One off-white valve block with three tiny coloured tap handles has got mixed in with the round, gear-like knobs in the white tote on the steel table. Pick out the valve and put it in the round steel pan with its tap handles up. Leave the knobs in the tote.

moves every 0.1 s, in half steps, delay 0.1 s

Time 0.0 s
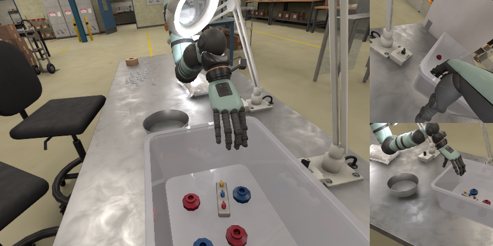C532 R525581363500600500518500402096t515488623i526605624m505606625r484606622l460602603e497567457

hold
R497498500497500500500
R492496499492500496500
R483496498487502493500
R478496494484504489500
R471492492479504489500
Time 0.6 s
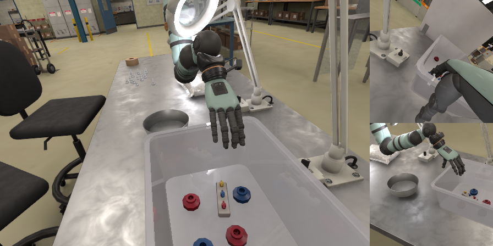C532 R522580361505599491517490402096t515488623i526605624m505606625r484606622l460602603e494569462

R465486494473504488500
R462484496469506486500
R462480496469508486500
R464478500471508489500
R467476500475508491500
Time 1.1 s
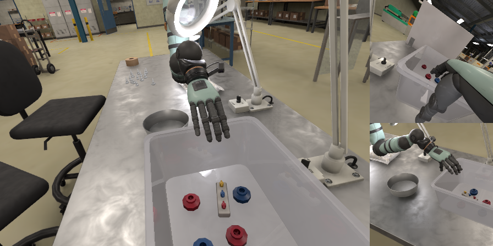C532 R514575359515593467509465407096t515488623i526605624m505606625r484606622l460602603e491572473

R476480501481508495500
R483484501486506495500
R490490500490504497500
R494496499
R501500502500500500500
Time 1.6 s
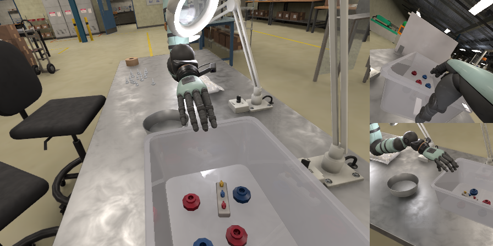C532 R508570359517587453502452412096t515488623i526605624m505606625r484606622l460602603e490574481

hold
hold
B500497503
B499489510
B497478519
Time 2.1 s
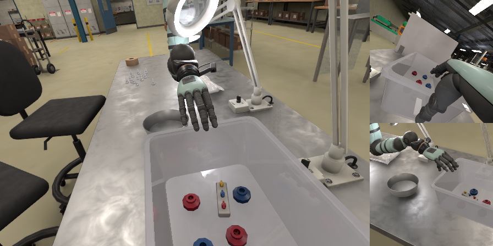C532 R509570359517587453503452412096t515488623i526605624m505606625r484606622l460602603e490574481

B496467529
B496457538
B496449545
B496442550
B495438554
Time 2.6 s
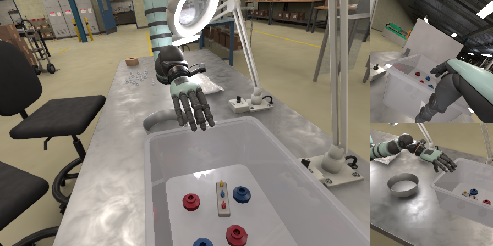C532 R504570360524587457517452414096t515488623i526605624m505606625r484606622l460602603e466574477

B495436556
B495436557
B496437556
B496440553
B496445548
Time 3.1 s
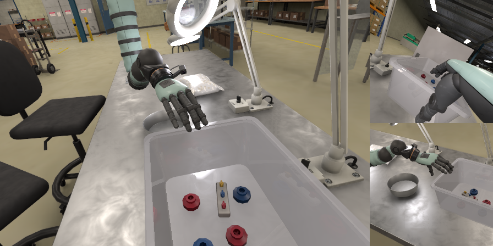C532 R499570361532587462533452419096t515488623i526605624m505606625r484606622l460602603e442574470

B496452542
B496461535
R502500500 B497471526
B498482516
B499493507
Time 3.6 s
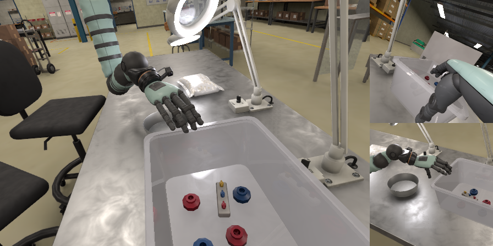C532 R495570360537587467544452424096t515488623i526605624m505606625r484606622l460602603e421574458

hold
hold
hold
hold
hold
R505482495500504502500
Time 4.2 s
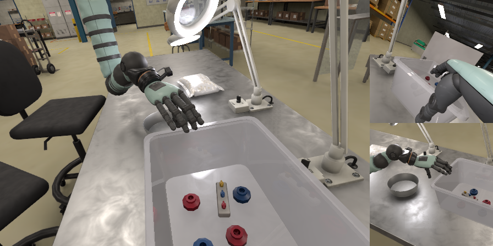C532 R495570360537587467545452424096t515488623i526605624m505606625r484606622l460602603e421574458

R511460490502508502500
R517438481504510501500
R520430471507512503500
R526434456508512501500
R528450443508512501500
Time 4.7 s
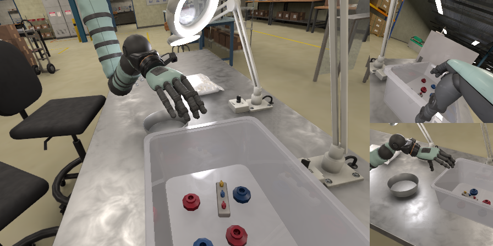C532 R498559356533588467539455420096t515488623i526605624m505606625r484606622l460602603e428571450

R528474429508516501500
R533498422510518502500
R531528422513522506500
R528550429515526508500
R524566446520528509500
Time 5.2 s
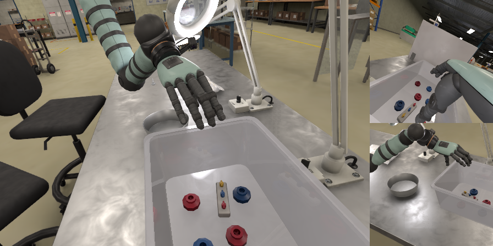C532 R507554337528592472527465410096t515488623i526605624m505606625r484606622l460602603e447560433

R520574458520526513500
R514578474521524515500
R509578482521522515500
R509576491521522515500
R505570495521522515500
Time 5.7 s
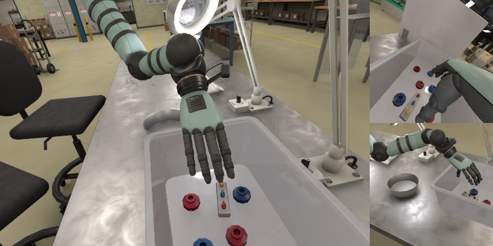C532 R511574328512598487507486401096t515488623i526605624m505606625r484606622l460602603e461547424

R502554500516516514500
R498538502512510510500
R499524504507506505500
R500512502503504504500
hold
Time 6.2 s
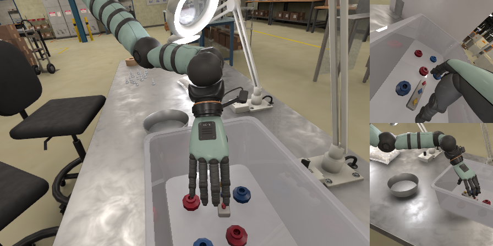C532 R511588328500600500494500400096t515488623i526605624m505606625r484606622l460602603e468536419

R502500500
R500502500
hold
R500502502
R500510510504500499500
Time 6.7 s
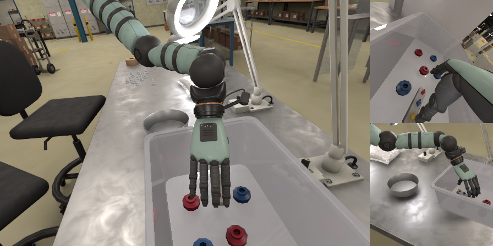C532 R511588328500600500494500400096t515488623i526605624m505606625r484606622l460602603e469536419

R499520518506500499500
R499532520504500499500
R501540518504500499500
R502540510
R500536502
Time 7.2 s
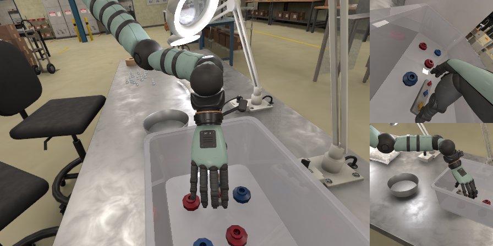C532 R512597333500600504494504400096t515488623i526605624m505606625r484606622l460602603e467539421

R498528500
R500522500
R500512500
R500506502
hold
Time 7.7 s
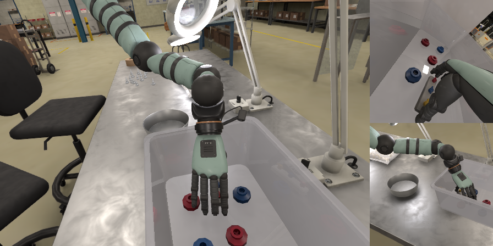C532 R512601333500600503493503400096t515488623i526605624m505606625r484606622l460602603e466540421

hold
Rt500503501i500497501m500496500r500497500l501498501
Rt500506501i499493501m500492500r501493500l501495503
Rt500509501i499491501m500489501r501491500l501493503
Ri500495500m500493501r500495500l501494503
Rt500501500i500501500m500494501r500495500l501495502
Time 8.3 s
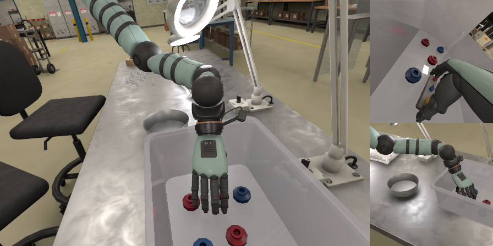C532 R512602332500600503493503400090t515495624i525598625m505600625r485598622l462596606e466540422

Rt500499500m500494500r500496500
hold
Rm500494500
Rt500510502i500496501m500498501r500499500
Rt500519502i499492501m500497501
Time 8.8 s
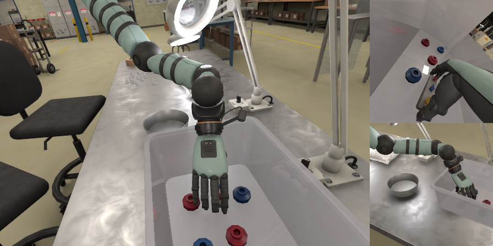C532 R512602333500600503494503400090t515493624i525599626m505597624r485594622l462592608e466540422

Rt501524502i499490502m500494501
Ri499490502
Ri499489502m500492501
Rt501520501
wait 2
R498482500
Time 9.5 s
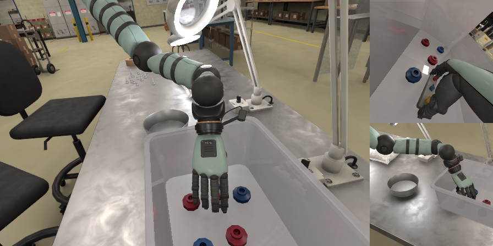C532 R512602333500600503493503400085t514498625i525598626m505598625r485593622l462592608e466540422

R496458501
R499428496497496496500
R499412496493492493500
R495410495484488490500
R493414493478484487500
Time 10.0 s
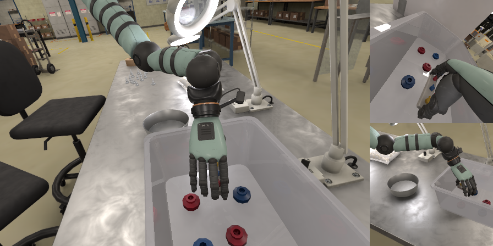C532 R511585332504600499498499400085t514498625i525598626m505598625r485593622l462592608e465542423

R488416498474482486500
R484416504472480486500t503520501i499488501
R480418517474478488500
R476424528474476490500
R469440549476474491500
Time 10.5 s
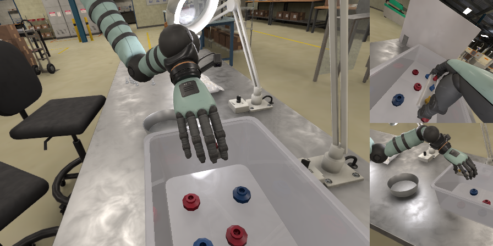C532 R508563332517596478513476404085t515498625i525598626m505598625r485593622l462592608e457552428

R461464575479474495500
R457490592482476499500
R458514597488478502500
R462530597493480505500
R464538595493482505500
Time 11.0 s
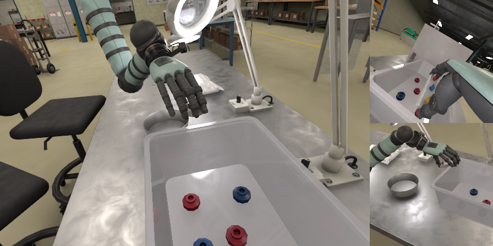C532 R498555352527590466533458416085t516498625i525598626m505598625r485593622l462592608e439568445

R464544595495484505500t500520501
R464548595497486507500
R468546594499486504500
R468548592499486504500
R463548591499488504500
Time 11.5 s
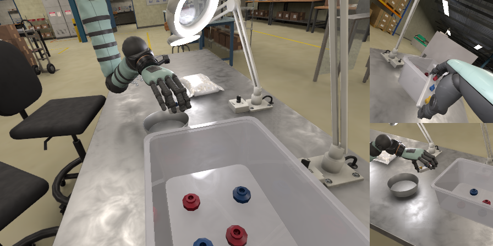C532 R488567378527590465548456424085t514498625i525598626m505598625r485593622l462592608e415575470

R468548592501486504500
R467548590501486504500
R467546586501486504500
R471538575502486502500
R479530558502490502500
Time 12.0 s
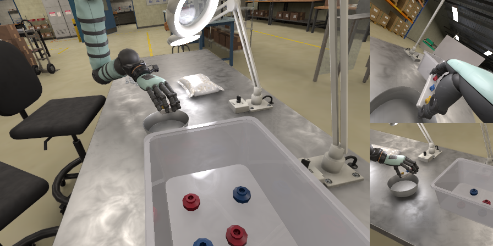C532 R477581405527591469560458432085t514498625i525598626m505598625r485593622l462592608e390569498

R489520536502494502500
R495510517
R499504506500498500500
hold
R500500500t502519501i499488502
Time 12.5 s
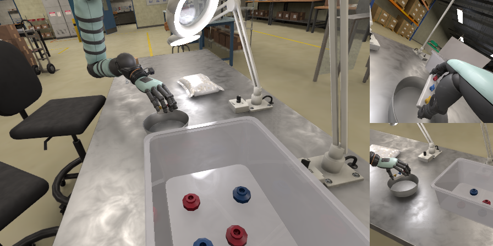C532 R475585412528591470563459434085t514498625i525598626m505598625r485593622l462592608e386566503

hold
hold
R505508495505500505500
R511518492512500510500
R517526489517500516500
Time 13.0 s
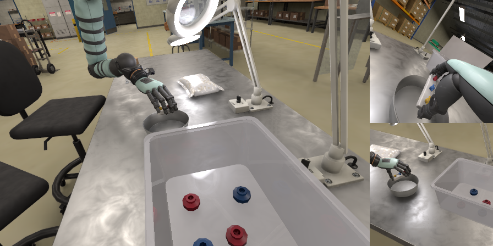C532 R476586412526593473564463433085t515498625i525598626m505598625r485593622l462592608e387567501

R515532490521500519500
R511532490521500521500
R505528495519500519500
R504524497519500517500
R504522497517500516500
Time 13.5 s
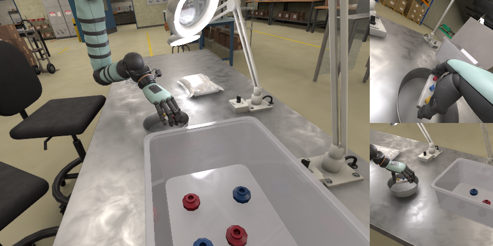C532 R478595411509599491569487428085t515498625i525598626m505598625r485593622l462592608e396572489

R504520497514500514500
R500518500512500512500
R500520498509500509500
R500520498505500505500
R500512500
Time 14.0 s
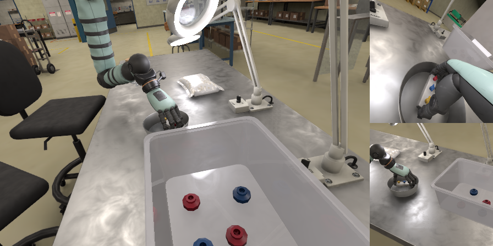C532 R478601410498600503569504428085t515498625i525598626m505598625r485593622l462592608e403574482

hold
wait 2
Rt502515501i499491501m500494500
Rt501505501i500497501m500498500
Rt499500500i500501500m500501500
Rt499500500r500501500l500501500
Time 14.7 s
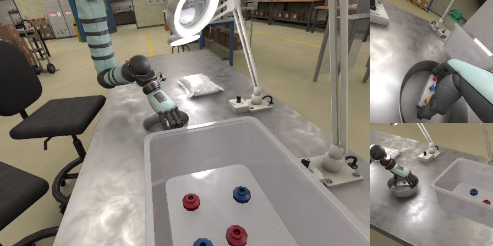C532 R478601410498600503569504428088t515496624i525599626m505598625r485593622l462592608e403574483

Rt499500500i500501500m500501500r500502500l500502500
Rt500500501m500501500
Rt500498500i500502500m500504500r500504500l499502499
Rt501497500i500503500m500505501r500504500l499504498
Rm500505500
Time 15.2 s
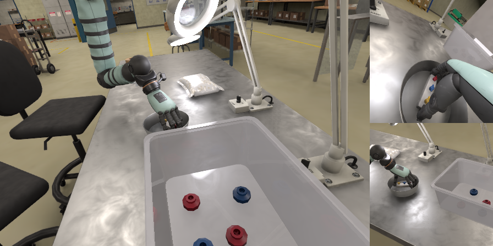C532 R478601410498600503569504428094t515493625i526603625m505602625r485597622l462593608e403574483

R500502500m500504500
R500500500i500499500
R500488500498500498500
R500478500495500495500i500501500
R500476502491500491500i500504499m500498500
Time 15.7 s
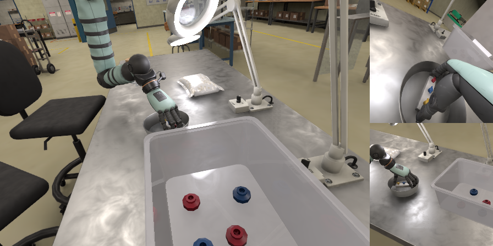C532 R478599410499600501569501428095t515492624i525598627m505606625r485598622l462593607e402574483

R498478502488500488500t500499500r500504500l499504498
R496480503486500486500i500503499r500505500l499505498
R496480503484500486500t500499500l499506497
R497478505483500484500r500502500l499506497
R499476504481500483500
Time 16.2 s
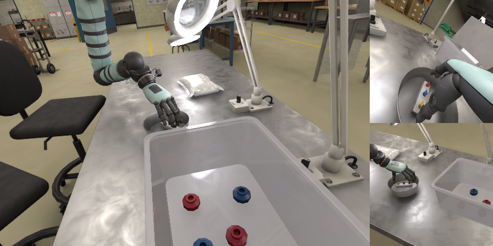C532 R478593411512598487568482429096t515491624i525601626m505604625r484603622l461597606e395572490

R496476503479500481500
R496472503481500479500
R498448502483500482500
R500428502488500490500
R500434500495500495500
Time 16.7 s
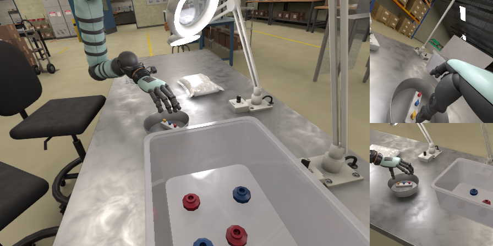C532 R478582411527592472564461434096t515491624i525601626m505604625r484604622l461598605e388568497

R500452500
R500476500
hold
R500500502
hold
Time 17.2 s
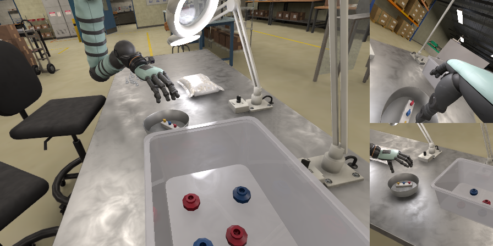C532 R478573411528591471563460434096t515491624i525601626m505604625r484604622l461598605e390569496

hold
hold
hold
hold
hold
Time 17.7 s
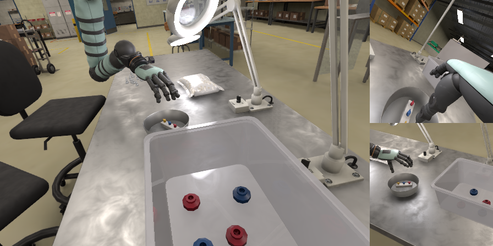C532 R478573411528591471563460434096t515491624i525601626m505604625r484604622l461598605e390569495

hold
hold
hold
hold
hold
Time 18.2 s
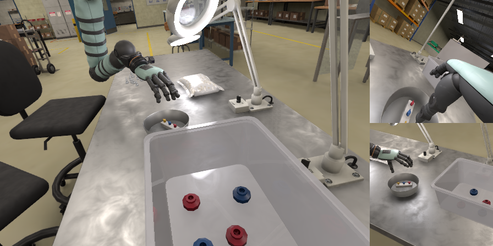C532 R478573411528591471563460434096t515491624i525601626m505604625r484604622l461598605e390569495

done
